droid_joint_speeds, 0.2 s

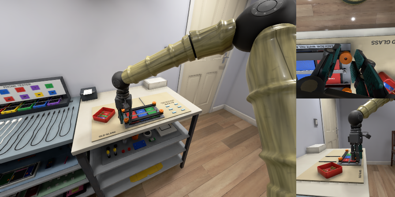R joints 135 12 55 106 -48 -62 67, 633 97 63, -1 0 -100, -3 100 0, 34. Torso joints 401. Camera 141 -5 475, 87 -4 -50, -5 -100 0

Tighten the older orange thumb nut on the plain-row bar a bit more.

[0.00, 0.00, 0.00, 0.00, 0.00, 0.00, 0.00, 0.69, 0.000]
